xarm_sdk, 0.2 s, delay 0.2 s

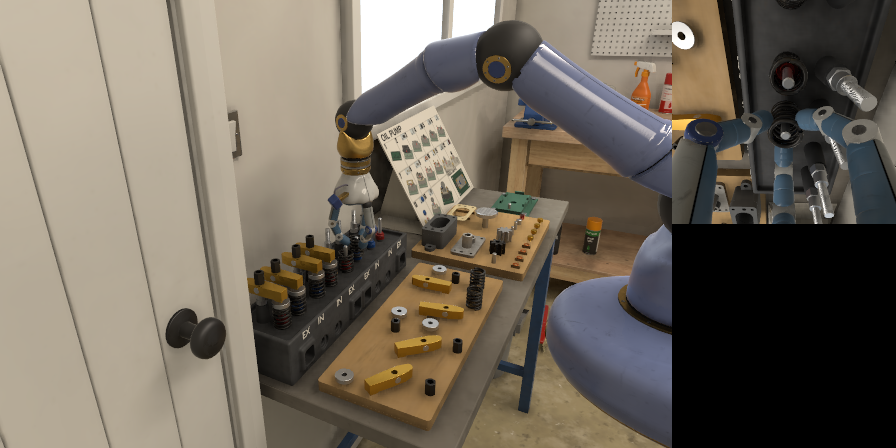R 629 -25 131, 0 0 -100, 89 -45 0, 25, tips 0 -20 146, 18 10 146, -18 10 146. Base. Camera 141 823 594, 49 -77 -40, -85 -52 -3
arm.set_servo_cartesian([628.6, -25.3, 130.7, 180.0, 0.0, 63.3])
arm.set_gripper_position(148)
arm.move_thumb(0.0, -19.9, 145.8)
arm.move_index(18.1, 10.2, 145.9)
arm.move_middle(-17.9, 10.1, 145.8)
base.move(0.0, 0.0, 0.0)

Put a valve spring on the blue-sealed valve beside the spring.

arm.set_servo_cartesian([628.7, -25.2, 117.0, 179.9, -0.1, 63.2])
arm.set_gripper_position(59)
arm.move_thumb(0.0, -7.1, 140.0)
arm.move_index(1.1, 0.2, 136.9)
arm.move_middle(-0.9, 1.1, 136.8)
base.move(0.1, -0.1, 0.0)
